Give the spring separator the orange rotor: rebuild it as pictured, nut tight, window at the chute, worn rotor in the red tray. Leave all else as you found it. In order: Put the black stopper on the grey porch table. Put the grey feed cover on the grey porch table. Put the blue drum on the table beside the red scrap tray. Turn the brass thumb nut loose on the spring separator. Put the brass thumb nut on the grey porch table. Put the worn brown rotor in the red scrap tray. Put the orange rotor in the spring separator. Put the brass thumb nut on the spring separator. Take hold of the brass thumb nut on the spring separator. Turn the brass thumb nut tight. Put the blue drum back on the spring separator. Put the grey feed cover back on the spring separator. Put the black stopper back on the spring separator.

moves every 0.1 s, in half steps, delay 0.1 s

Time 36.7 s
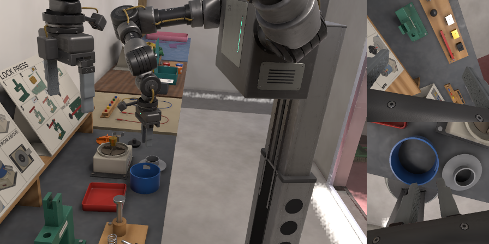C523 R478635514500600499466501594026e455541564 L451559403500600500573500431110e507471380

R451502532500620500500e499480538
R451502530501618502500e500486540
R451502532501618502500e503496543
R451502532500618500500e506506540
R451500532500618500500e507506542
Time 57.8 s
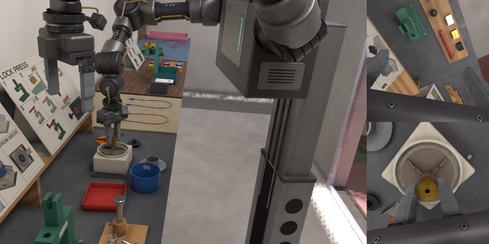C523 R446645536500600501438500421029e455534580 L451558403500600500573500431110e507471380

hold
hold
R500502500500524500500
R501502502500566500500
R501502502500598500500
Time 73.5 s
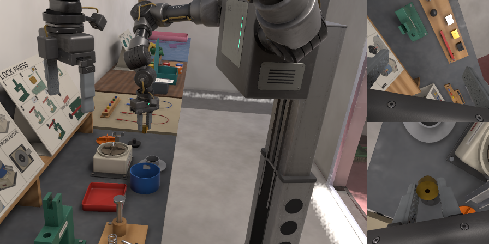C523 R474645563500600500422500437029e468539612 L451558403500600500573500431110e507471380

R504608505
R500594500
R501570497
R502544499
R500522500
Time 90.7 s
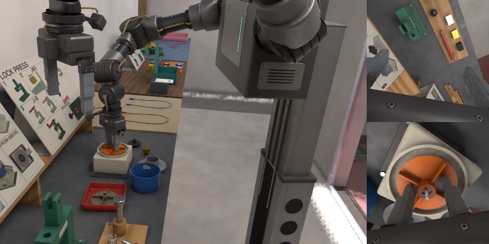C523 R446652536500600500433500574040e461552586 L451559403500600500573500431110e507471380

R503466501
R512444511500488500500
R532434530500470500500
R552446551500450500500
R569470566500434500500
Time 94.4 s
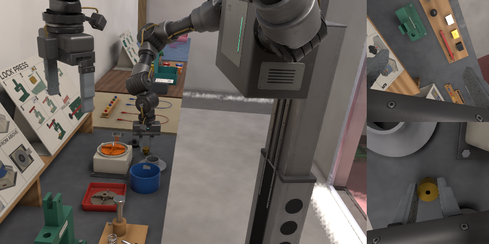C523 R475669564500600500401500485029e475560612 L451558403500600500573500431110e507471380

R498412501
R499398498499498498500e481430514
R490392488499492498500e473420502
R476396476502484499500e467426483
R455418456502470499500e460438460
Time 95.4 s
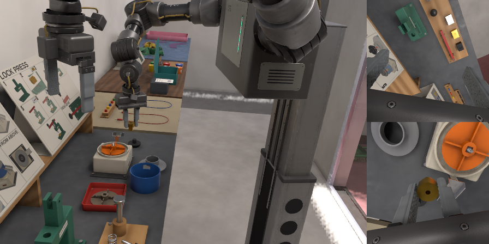C523 R459635548500600500413501450029e462537601 L451559403500600500573500431110e507471380

R442520443500462500500
R466534467501478502500
R488530487499490503500
hold
hold
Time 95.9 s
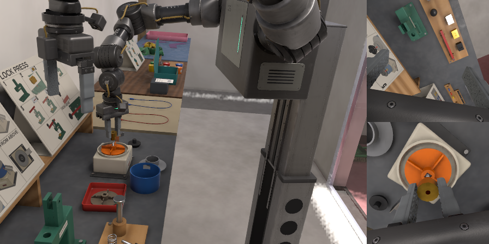C523 R447640535500600501431501428029e457539586 L451559402500600500573500431110e507471380

R500500500500500500500
hold
hold
R500504500
R501508502
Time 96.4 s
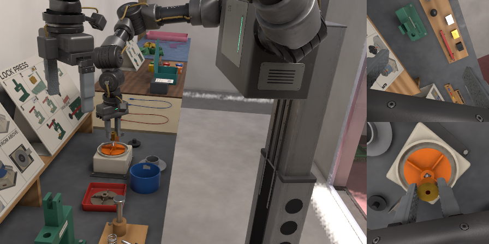C523 R446640535500600500431500428029e457539586 L451559402500600500573500431110e507471380

R501512502
R500514500
R500514500
R502514499
R500514500
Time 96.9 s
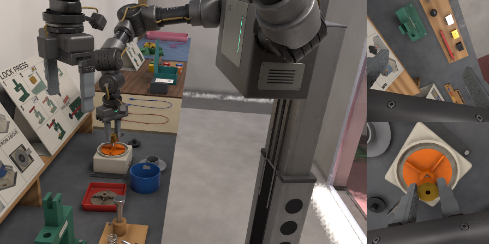C523 R447642535500600500431500428029e458540586 L451558403500600500573500431110e507471380

R500518500
R498512501
hold
R500502500
hold
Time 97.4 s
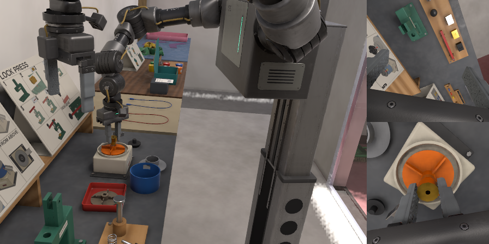C523 R447644536500600500431500428029e458542585 L451558403500600500573500431110e507471380

hold
hold
hold
hold
R497502499500544500500
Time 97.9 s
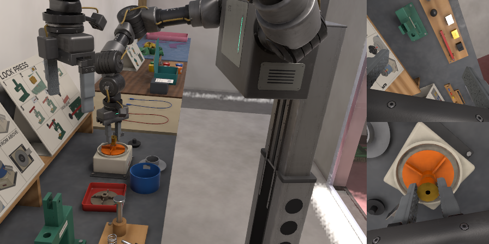C523 R447644536500600500431500428029e458542585 L451558403500600500573500431110e507471380

R497502499500586500500
R497502499500610500500
R497502499500614500500
R498502501500614500500
R498502501500614500500
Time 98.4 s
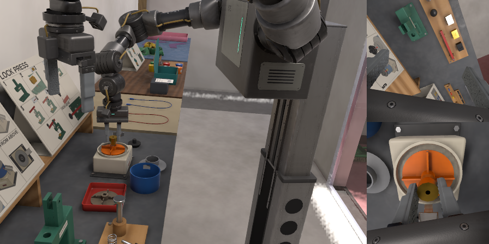C523 R447644536500600500400500495029e459546587 L451558403500600500573500431110e507471380

R498502501500612500500
R500502500500614500500
R499502498500614500500e503506501
R499502498500612500500e497494499
R499502498500612500500
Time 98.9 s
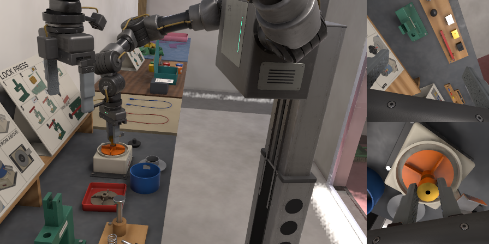C523 R447644536500600500432500574029e461551589 L451558403500600500573500431110e507471380

R499502498500612500500e501500502
R499502498500612500500
R499502498500612500500e497494499
R499502498500612500500e497494499
R499502498500612500500
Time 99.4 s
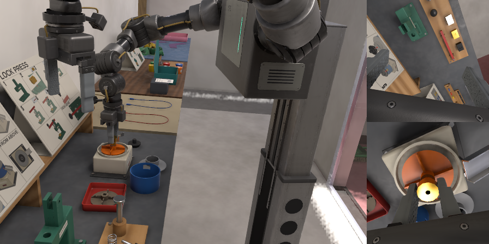C523 R447644536500600500531500595029e461551589 L451558403500600500573500431110e507471380

R499502498500612500500e500498500
R499502498500612500500
R499502498500612500500e497494497
R499502498500612500500e497496499
R499502498500612500500e499498498
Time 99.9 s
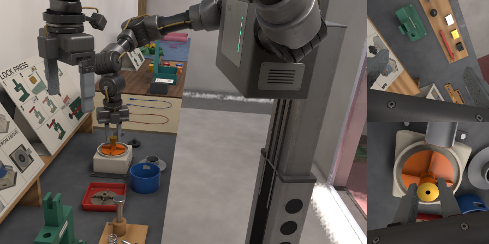C523 R447644536500600500596500529029e461551589 L451558403500600500573500431110e507471380

R499502498500612500500e499498498
R497502499500612500500
R497502499500612500500e497494497
R497502499500612500500
R497502499500608500500e499500498
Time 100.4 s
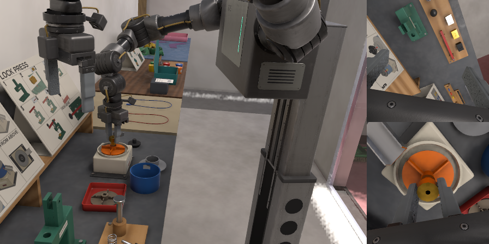C523 R447644536500600500578500438029e461551589 L451558403500600500573500431110e507471380

R497502499500594500500e497494497
R497502499500572500500
R497502499500540500500
R497500499500516500500
hold
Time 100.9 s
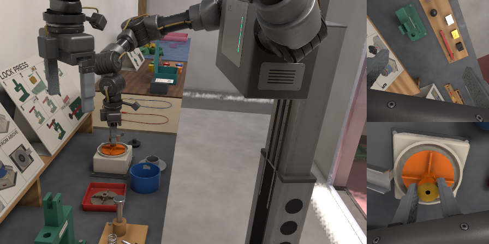C523 R447644536500600500528500404029e461551589 L451558403500600500573500431110e507471380

hold
R500502500500500500500
hold
hold
hold
R500502500500500500500
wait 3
R500502500500500500510
R500502500500500500507
hold
hold
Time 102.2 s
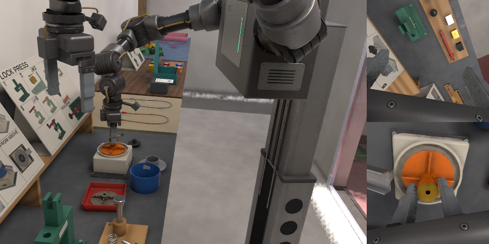C523 R447644536500600500526500404038e461551589 L451558403500600500573500431110e507471380

hold
R500502500500472500500
R500502500500430500500
R497502499500398500500
R497500499500388500500e491476492
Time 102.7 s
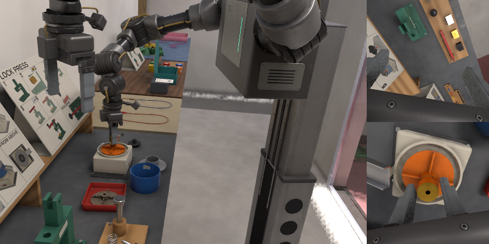C523 R447645536500600500546500411036e461551589 L451558403500600500573500431110e507471380

R500500500500388500500
R501502502500388500500e491474492
R501502502500388500500
R500502500500388500500
R502502499500388500500e490470488
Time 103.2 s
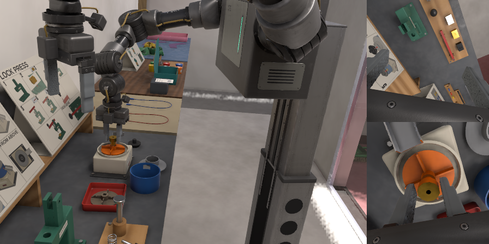C523 R446644536500600500599500487036e459545587 L451558403500600500573500431110e507471380

R500502500500390500500
R500500500500388500500
R500500500500388500500
R501502502500388500500
R501502502500388500500
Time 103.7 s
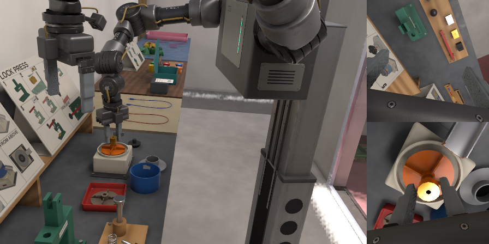C523 R446644536500600500567500574036e457539584 L451559402500600500573500431110e507471381

R501502502500388500500e497488490
R499502498500388500500
R500502500500388500500e501500502
R500502500500390500500
R503502501500388500500e501504502
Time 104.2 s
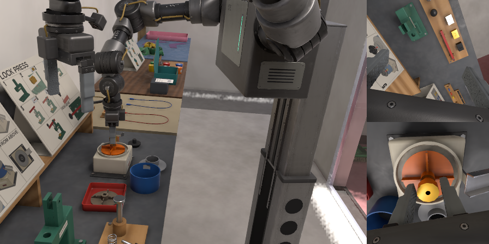C523 R446644536500600500477500597036e456536582 L451559403500600500573500431110e507471380

R500500500500388500500
R503502501499388498500e501504502
R500502500499388498500
R500504500500388500500e501506502
R498502501498388501500
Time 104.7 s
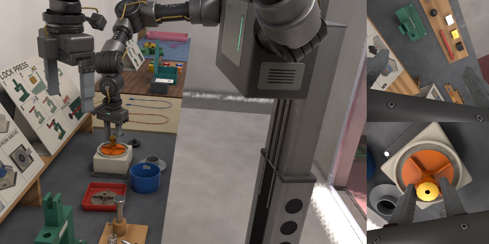C523 R447644536501600500407501537036e456536582 L451559403500600500573500431110e507471380

R500502500500388500500e501504504
R500500500500388500500
R502502499500400500500
R500502500500418500500
R500502500500448500500
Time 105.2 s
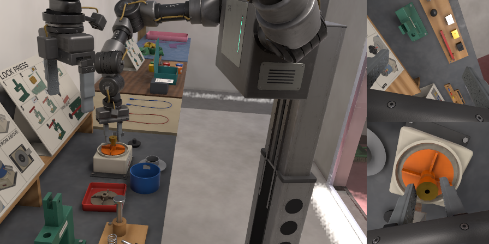C523 R447644536500600500416500446036e456535581 L451558403500600500573500431110e507471380

R500500500500476500500
R501502502
R500502500500500500486
hold
R500502500
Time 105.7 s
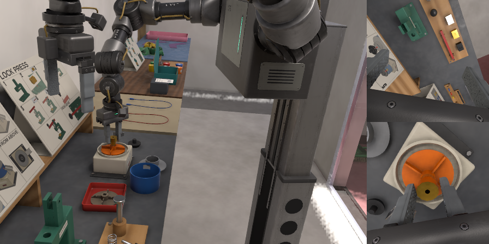C523 R447644536500600500431500428035e455534580 L451558403500600500573500431110e507471380

hold
hold
R500502500500528500500
R500502500500570500504
R500502500500600500500
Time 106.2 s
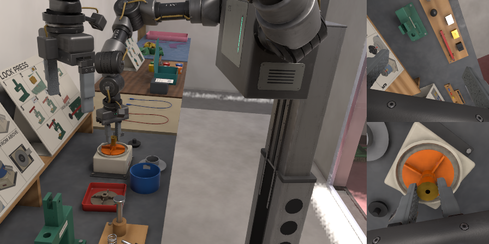C523 R447644536500600500422500437029e456534580 L451558403500600500573500431110e507471380

R500502500500610500500
R500502500500612500500
R499502498500612500500
R499502498500612500500
R497502499500612500500
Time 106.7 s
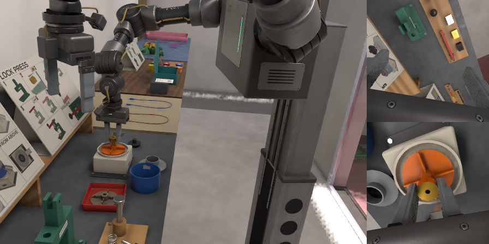C523 R447644536500600500403500526029e457540584 L451558403500600500573500431110e507471380

R497502499500612500500
R497502499500612500500
R497502499500612500500e507518508
R498502501500614500500
R498502501500612500500
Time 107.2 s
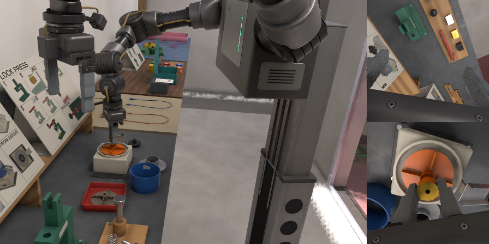C523 R447644536500600500466500594029e459547587 L451558403500600500573500431110e507471380

R498502501500612500500
R498502501500612500500
R498502501500612500500e503508501
R498502501500612500500e497496499
R498502501500612500500
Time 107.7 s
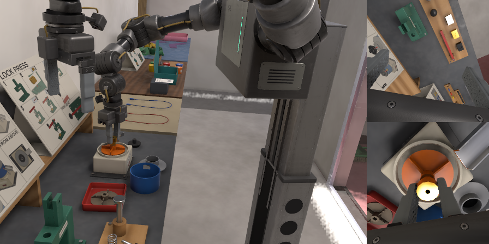C523 R447644536500600499559500581029e461552589 L451558403500600500573500431110e507471380

R498502501500612500500e497494499
R498502501500614500500
R498502501500612500500e497494497
R498502501500612500500e497494497
R499502503502612499500
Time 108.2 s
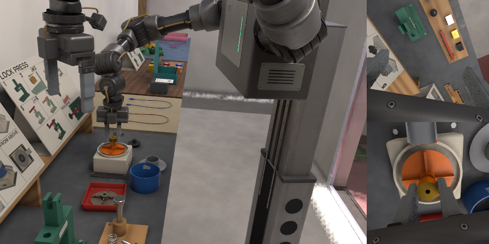C523 R447644535500600500600500498029e461551589 L451558403500600500573500431110e507471380

R499502503502612499500e499496498
R499502503500612500500
R499502503500612500500e497494499
R499502503500600500500e497494497
R501502502500580500500
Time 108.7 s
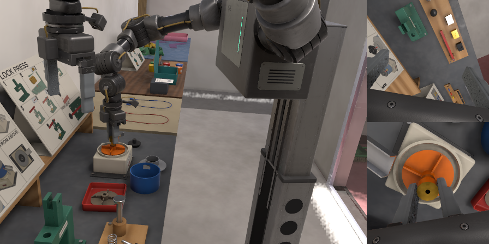C523 R447645536500600500556500417029e461552589 L451559402500600500573500431110e507471380

R500502500500552500500
R500502500500524500500
hold
hold
R500502500500500500510
R500502500500500500507
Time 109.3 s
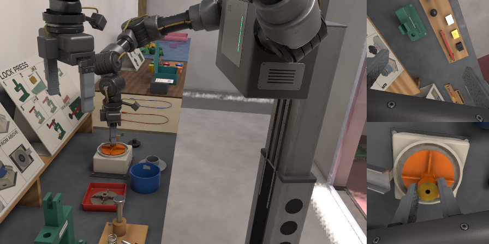C523 R447645536500600500527500404029e461552589 L451558403500600500573500431110e507471380

hold
hold
R500502500500490500500
R500502500500452500500
R500502500500414500500e492480494
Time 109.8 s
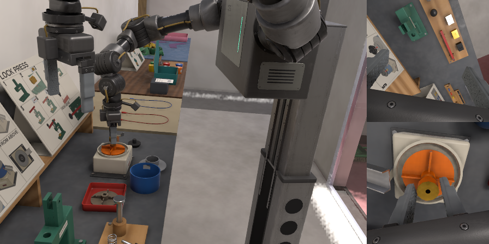C523 R446645536500600500529500404036e461552589 L451558403500600500573500431110e507471380

R502502499500392500500
R500502500500388500500
R501502502500388500500e491476492
R500500500500388500500
R500500500500388500500
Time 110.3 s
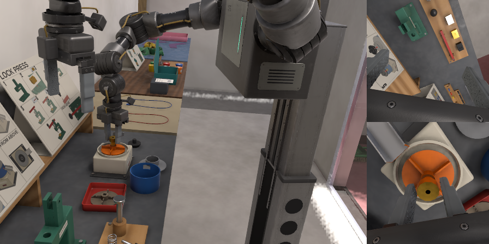C523 R446645536500600500591500459036e459547587 L451559403500600500573500431110e507471380

R500502500500390500500e490470488
R500502500500388500500
R500502500500388500500
R500502500500388500500
R501502502500388500500
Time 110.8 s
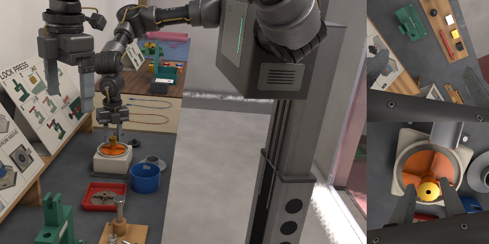C523 R446645536500600500585500552036e457540584 L451558403500600500573500431110e507471381

R500500500500388500500e493472485
R500502500500388500500e496480493
R500502500500388500500
R502502499500388500500e501500502
R500500500500390500500
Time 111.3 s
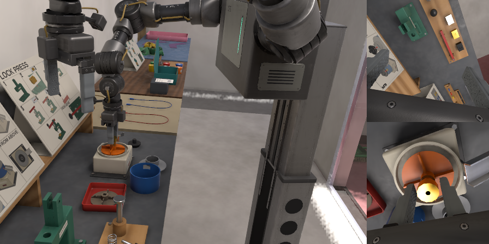C523 R447645536500600500506500600036e456536582 L451559403500600500573500431110e507471381

R501502502500388500500e502504506
R500502500500388500500
R502502499499388498500e501504504
R500502500500388500500
R500504500500388500500e502504506
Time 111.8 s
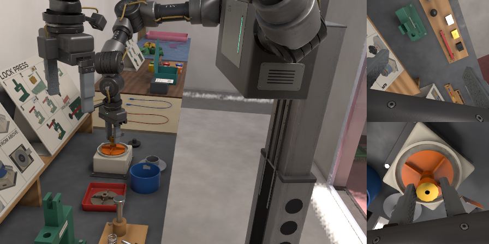C523 R446644536500600500421500561036e456536582 L451558403500600500573500431110e507471380

R500502500500388500500
R500502500500388500500e500498500
R500500500500388500500e501498502
R500502500500392500500
R501502502500410500500
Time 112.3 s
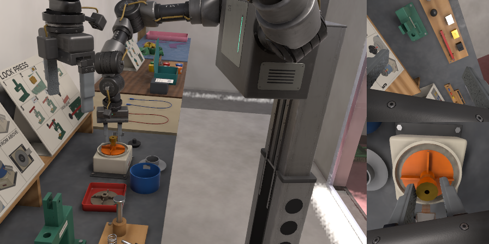C523 R446644536500600500405500470036e456536582 L451558403500600500573500431110e507471380

R500502500500432500500
R500502500499464498500
hold
hold
R500502500500500500486
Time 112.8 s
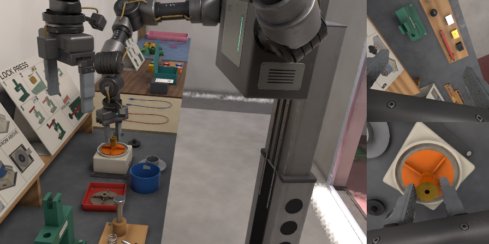C523 R446645536500600500431500428036e456534580 L451559402500600500573500431110e507471380

hold
R502502499
hold
R500502500500510500500
R500502500500548500500
